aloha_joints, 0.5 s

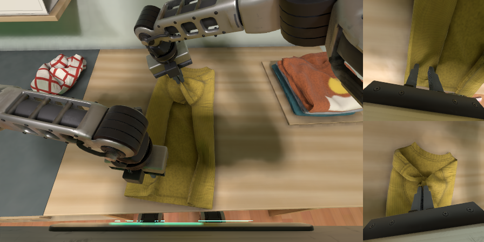R joints 93 -8 -120 60 -90 75 56, 524 6 846, 22 -27 -94, 20 -93 31, 3. L joints 64 33 -97 136 -121 91 95, 234 85 821, 1 0 -100, -14 -99 0, 24. Torso joints 396. Base. Head 0 58. Camera 109 0 1254, 53 0 -85, 0 -100 0
[1.113, 0.582, -1.686, 2.369, -2.108, 1.596, 1.664, 0.22, 1.622, -0.134, -2.093, 1.053, -1.574, 1.313, 0.979, 0.03, 0.396, 0.000, 0.000, 0.000, -0.001, 1.011]

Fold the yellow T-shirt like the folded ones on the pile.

[1.124, 0.579, -1.667, 2.374, -2.074, 1.607, 1.665, 0.27, 1.618, -0.156, -2.089, 1.030, -1.570, 1.321, 0.977, 0.18, 0.396, 0.000, 0.000, 0.000, -0.001, 1.010]
